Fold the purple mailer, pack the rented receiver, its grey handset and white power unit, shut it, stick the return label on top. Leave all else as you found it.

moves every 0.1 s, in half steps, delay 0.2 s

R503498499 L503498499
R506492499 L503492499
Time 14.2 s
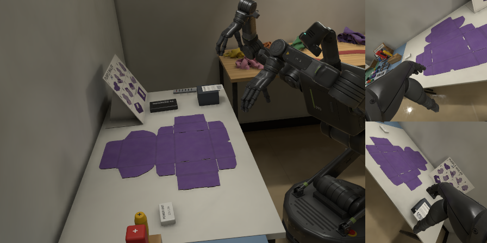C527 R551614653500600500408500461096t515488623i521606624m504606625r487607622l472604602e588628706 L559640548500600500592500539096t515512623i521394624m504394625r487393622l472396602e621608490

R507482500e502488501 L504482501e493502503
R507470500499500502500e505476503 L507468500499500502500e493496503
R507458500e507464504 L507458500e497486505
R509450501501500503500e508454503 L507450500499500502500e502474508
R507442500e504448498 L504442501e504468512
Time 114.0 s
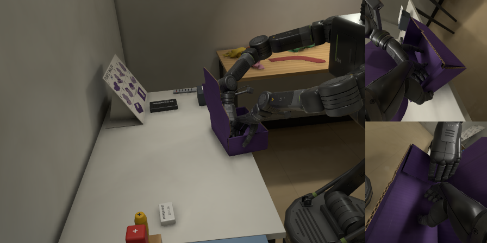C527 R537683566499600500492500400051t515513624i521580625m504578625r488580621l473582609e585612646 L544676537458588478525489404036t514478624i521425625m504428624r487428621l472426609e598599460

L498520496497500508500t503482496
L498516499498500506500t502482495i500507499m500504500r500503500l500503500
Lt503480494i500508498m500505499r500504500l500504500
R504526505 Lt503484496i500506499m500504499
Lt502490498i500502500m500502500
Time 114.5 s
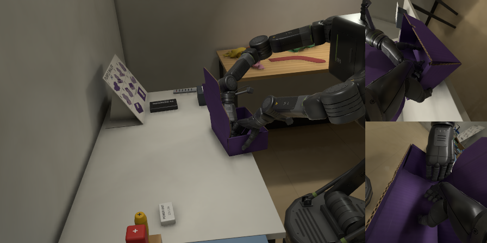C527 R537683566499600500492500400051t515513624i521580625m504578625r488580621l473582609e585612646 L543678535451584476526488404022t515471623i521433624m504434624r487433621l472431609e600604458

Lt502494499i500500501m499500500
Lt502488497i500504499m500502499
L498510499501500498500t504476492i500511497m500505498
L498510496503500499500t504473490i500513496m501506498
L499508494503502499500t504471489i500514496m500507498r500501500l500501500
L499508494503502499500m500508498
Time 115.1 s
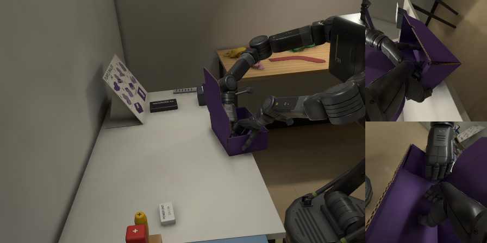C527 R537683566499600500492500400051t515513624i521580625m504578625r488580621l473582609e585612646 L543679535451584477526489404021t515470623i521433625m504435624r487436621l472434609e600604458

L499508494503502499500t504471488i500515495m500509497
L499508494504502501500i500516495m501510497
L499506494t505470487i499518495m501511496r500502500l500502500
L499506497503502499500
Lt505471487i499517495m500511496r500502500l500502500
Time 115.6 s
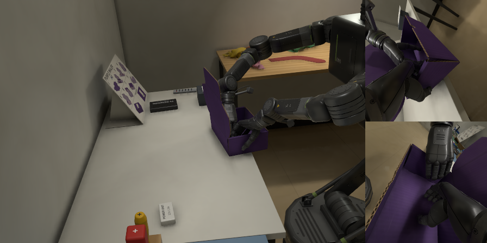C527 R537683566499600500492500400051t515513624i521580625m504578625r488580621l473582609e585612646 L543679535450584481524492403017t515467623i521434624m504435624r487437621l472435609e602604456

L499504502
Lt505474488m500509497r500503500l500503500
Lt505474488
Li500511496m500509497r500503500
Lt505473487l501501500
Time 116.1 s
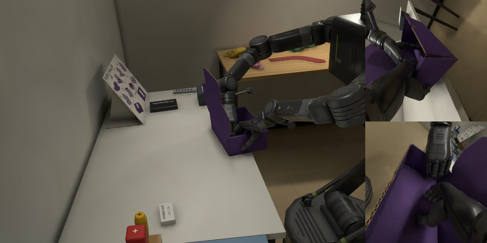C527 R537683566499600500492500400051t515512624i521580625m504578625r488580621l473582609e585612646 L543679533450584482523493403004t515461621i520442623m504441623r487439621l472437609e603604455

Lr501505498
L498502503509504501500r501505498
L499502502518510502500
L498500499527516503500
L498500499527516503500
L497500501519512503500
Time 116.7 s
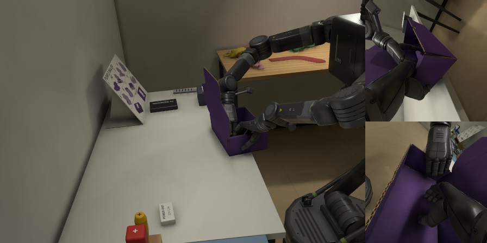C527 R537683566499600500492500400051t515513624i521580625m504578625r488580621l473582609e585612646 L544679533448585490519500402003t515461622i520442623m504442623r488442621l473440609e605604453

L498500503
Lm501510495r500505498l500503499
hold
hold
L497502508497496498500t505477489i500510496m501509495l500502500
L497504508491492499500t504483494i500506498m501508496l500501500
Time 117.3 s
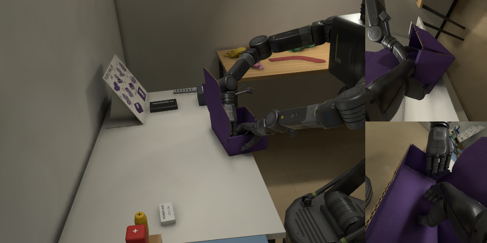C527 R537683566500600500492500400051t516513624i521580625m504578625r488580621l473582609e585612646 L544679533446584502512510401003t515460621i520442624m504442624r487441622l472440609e607603450

L497508508488490497500t504488496i500504499m501507497r501504498
L497510508486490495500t503490497i500502499m500505497
L498516506491492496500t503492498i500501500m500505498r500503499
L498522503494494498500t503492498i501499501m500503499r500501499
L499526502t503493498i501498501
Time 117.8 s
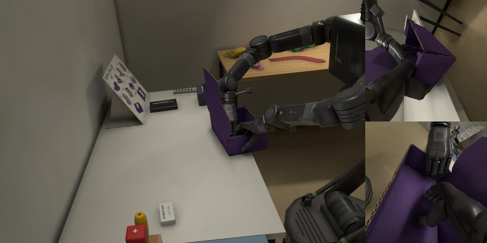C527 R537683566499600500492500400051t515513624i521580625m504578625r488580621l473582609e585612646 L543679533448585491518501402005t515462622i520442623m504443623r488442621l472441609e606604452

L499524502m500502499
L499524502t503493498i500501499r500499500l500499500
L500528500t503493498
L498528499t501493497m500499501r500499501
Lr500499501
